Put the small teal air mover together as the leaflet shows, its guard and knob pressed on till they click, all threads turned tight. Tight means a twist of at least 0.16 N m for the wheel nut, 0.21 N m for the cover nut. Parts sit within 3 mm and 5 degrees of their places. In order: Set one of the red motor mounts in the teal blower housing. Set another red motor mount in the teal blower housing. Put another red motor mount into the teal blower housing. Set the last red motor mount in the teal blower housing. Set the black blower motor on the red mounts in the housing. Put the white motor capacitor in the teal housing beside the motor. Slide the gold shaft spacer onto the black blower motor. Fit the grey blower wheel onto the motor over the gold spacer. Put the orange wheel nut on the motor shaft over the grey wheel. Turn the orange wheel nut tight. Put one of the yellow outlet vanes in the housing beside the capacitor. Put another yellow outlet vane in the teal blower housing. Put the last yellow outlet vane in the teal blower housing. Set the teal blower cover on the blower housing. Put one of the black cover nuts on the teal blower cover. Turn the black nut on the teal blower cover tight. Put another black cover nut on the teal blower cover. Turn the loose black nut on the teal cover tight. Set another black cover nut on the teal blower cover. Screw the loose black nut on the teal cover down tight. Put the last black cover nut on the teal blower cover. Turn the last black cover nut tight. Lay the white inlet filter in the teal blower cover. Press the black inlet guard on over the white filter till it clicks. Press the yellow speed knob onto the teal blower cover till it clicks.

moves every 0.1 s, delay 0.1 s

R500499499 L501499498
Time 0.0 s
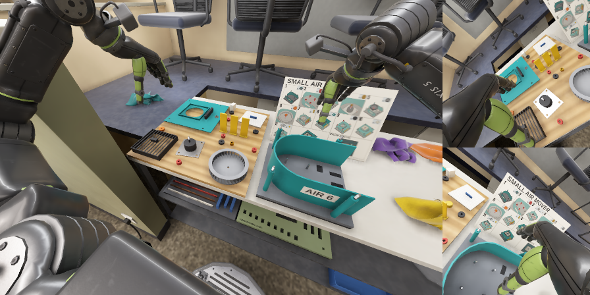C544 R573559350500600499543501590096t515488623i521606624m504606625r487607622l472604602e603540269 L450547359500600499457499410096t515512623i521394624m504394625r487393622l472396602e389546307 E525544

B496499495
L500499499 B486496483
R501498496 B472493466
B458491450
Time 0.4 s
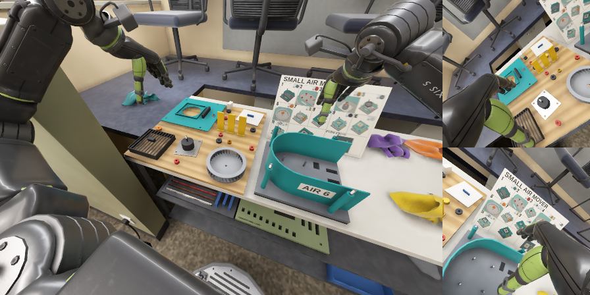C545 R572560349500600498543502590096t515488623i521606624m504606625r487607622l472604602e602539270 L449548358500600499457499410096t515512623i521394624m504394625r487393622l472396602e388546305 E525544

B448490439
B443489433
B444489433
L500501503 B447489436
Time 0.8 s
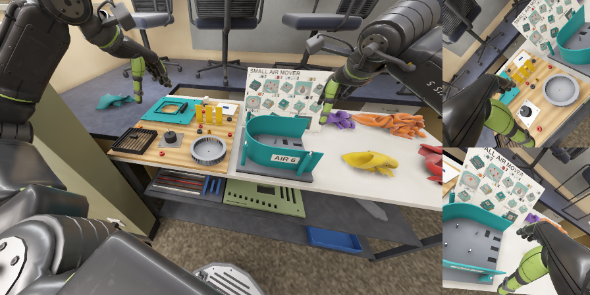C544 R572559349500600499543501590096t515488623i521606624m504606625r487607622l472604602e602539275 L449547358500600500457500410096t515512623i521394624m504394625r487393622l472396602e387546308 E525544

B454491445
B465492457
B479495474
B492500488
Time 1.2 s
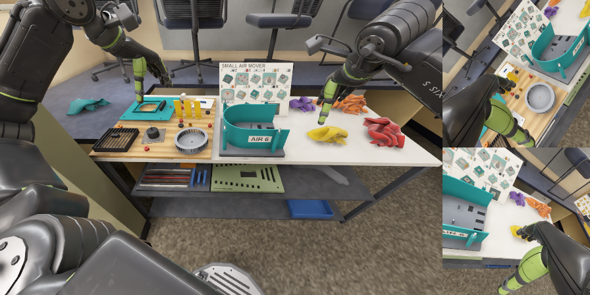C544 R573559350500600499543501590096t515488623i521606624m504606625r487607622l472604602e603540271 L449547359500600500457500410096t515512623i521394624m504394625r487393622l472396602e389546309 E525544

B499509487
B501521473
B502533456
B502543444
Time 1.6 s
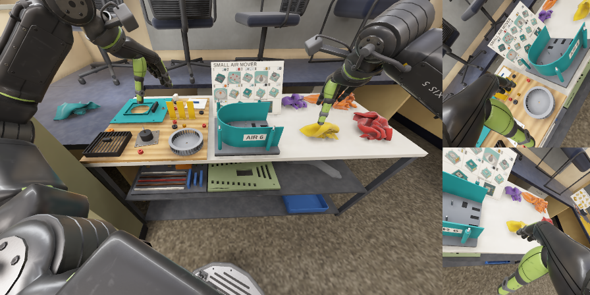C544 R572560350499600499543501590096t515488623i521606624m504606625r487607622l472604602e602540271 L449547359499600499457499410096t515512623i521394624m504394625r487393622l472396602e388546305 E525544

B502549436
B502552432
B502550434
B502544442
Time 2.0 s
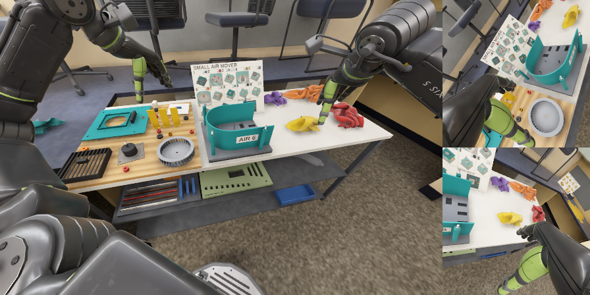C544 R573559350500600499543501590096t515488623i521606624m504606625r487607622l472604602e603540270 L449547359500600499457499410096t515512623i521394624m504394625r487393622l472396602e389546308 E525544

B501535453
B501524468
B500511485
hold
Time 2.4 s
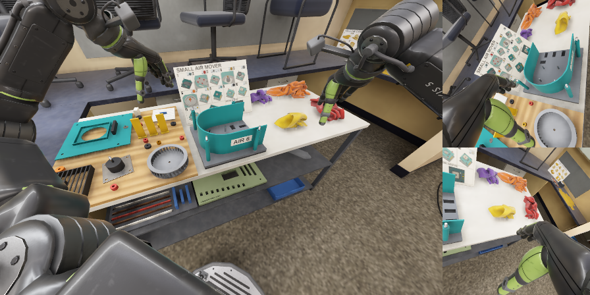C544 R573559350500600499543501590096t515488623i521606624m504606625r487607622l472604602e605540269 L450548358500600499457499410096t515512623i521394624m504394625r487393622l472396602e391546306 E525544

hold
hold
hold
hold
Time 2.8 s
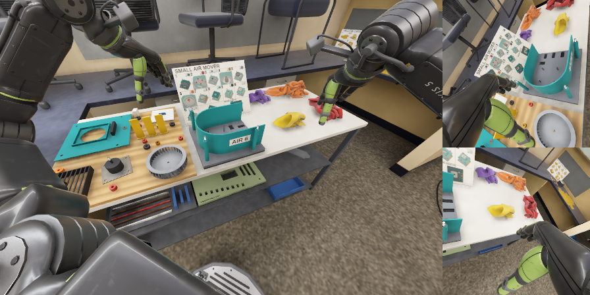C544 R573559350499600499543501590096t515488623i521606624m504606625r487607622l472604602e602540269 L450547358500600500457499410096t515512623i521394624m504394625r487393622l472396602e388546308 E525544

hold
hold
hold
hold
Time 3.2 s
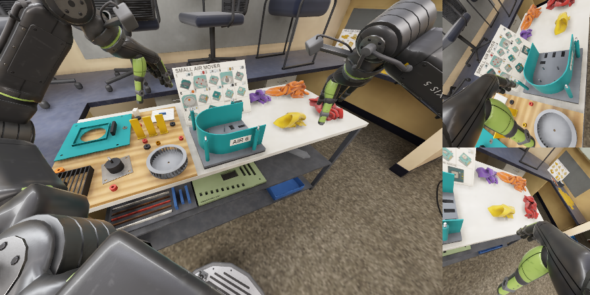C544 R573559350500600499543501590096t515488623i521606624m504606625r487607622l472604602e603539269 L450548359500600499457499410096t515512623i521394624m504394625r487393622l472396602e389546307 E525544

R498501499500500502500 L500499499
R495506500499500504500
R492511500498500508500
R488515500498500512500
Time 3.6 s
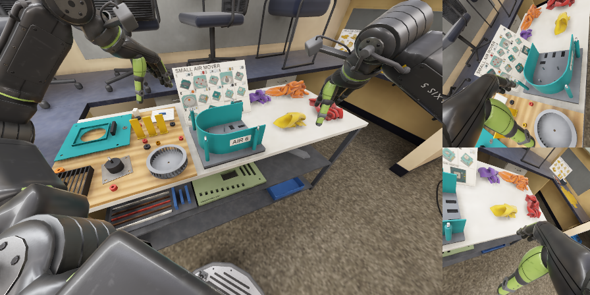C544 R571561350496600498543504590096t515488623i521606624m504606625r487607622l472604602e603540270 L449548359500600499457499410096t515512623i521394624m504394625r487393622l472396602e389546307 E525544

R484519500497500515500
R481522499496500519500e501517502
R476524499495501523500e502521500
R474525498494503526500e502523500
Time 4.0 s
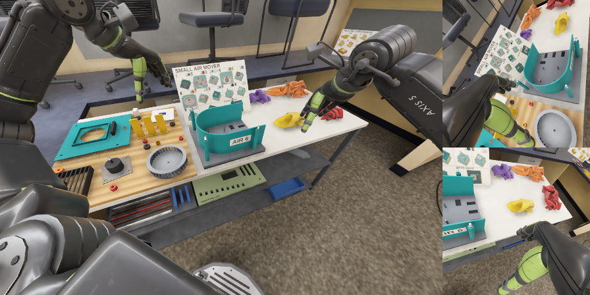C544 R562570350471595493541519589096t515488623i521606624m504606625r487607622l472604602e603547270 L449547359500600499457499410096t515512623i521394624m504394625r487393622l472396602e389546307 E525544

R471525497493504529500
R469523495491505533500
R467520494489507536500e499536498
R464514493486508539500e498535496
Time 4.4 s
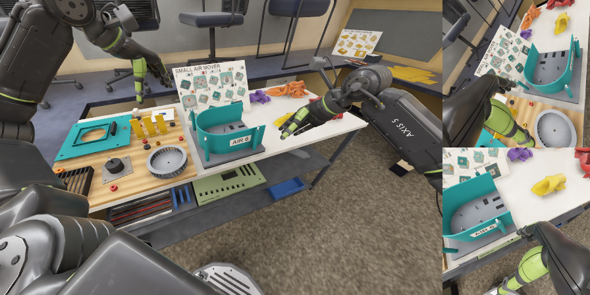C544 R548580349432572486531546583096t515488623i521606624m504606625r487607622l472604602e604559270 L449548359500600499457499410096t515512623i521394624m504394625r487393622l472396602e389546307 E525544

R462507491482509542500e496535496
R463499489478509544500e493538495
R468493490475509545500e491540493
R476488493472509546500e489540491
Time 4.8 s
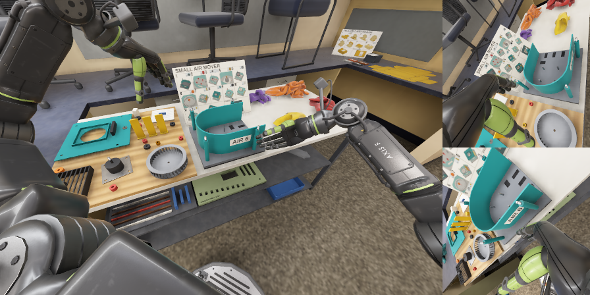C544 R532580346404523484507575565096t515488623i521606624m504606625r487607622l472604602e602575268 L449548359500600499457499410096t515512623i521394624m504394625r487393622l472396602e389546307 E525544

R487486497469509547500e488540489
R498486501466509549500e487541486
R509489506463508550500e485541483
R521495509461506551500e483540480
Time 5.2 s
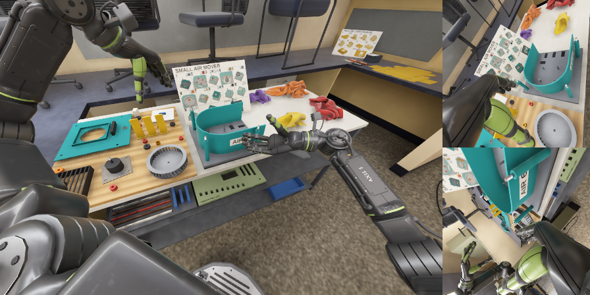C544 R527571346417444510448582524096t515488623i521606624m504606625r487607622l472604602e597592263 L449547359500600499457499410096t515512623i521394624m504394625r487393622l472396602e389546307 E525544

R532504512460505553500e482540477
R542517514459504554500e480539473
R548530514459502555500e479537471
R552543511460501557500e477534469
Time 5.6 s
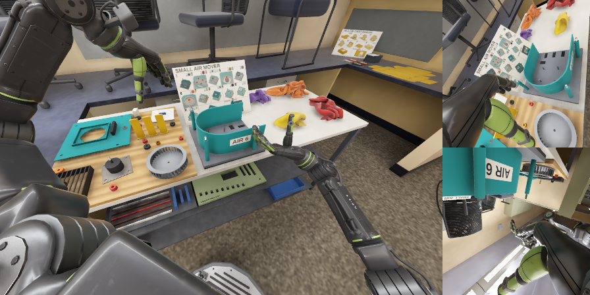C544 R543575354477422558403525495096t515488623i521606624m504606625r487607622l472604602e590608253 L450547359500600499457499410096t515512623i521394624m504394625r487393622l472396602e389546308 E525544

R554557506461500558500e476532466
R552570499464500559500e475529465
R548582492466500560500e474526463
R541589483470500560500e474523462
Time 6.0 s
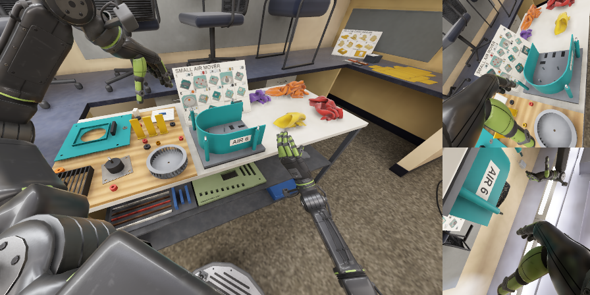C544 R568603358527471592420441505096t515488623i521606624m504606625r487607622l472604602e581622239 L450548359500600499457499410096t515512623i521394624m504394625r487393622l472396602e389546308 E525544

R534593473473502560500e474519461
R526595464476504560500e473516460
R518594456479506559500e474512461
R513597447479508556500
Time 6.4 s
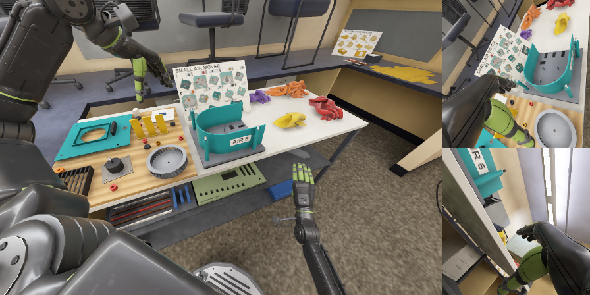C544 R580640348529529591484407534096t515488623i521606624m504606625r487607622l472604602e571630223 L450547359500600499457499410096t515512623i521394624m504394625r487393622l472396602e389546308 E525544

R512604433476511552500
R511609418473513547500
R506605406473513542500e485498456
R500590402475513538500e489495459
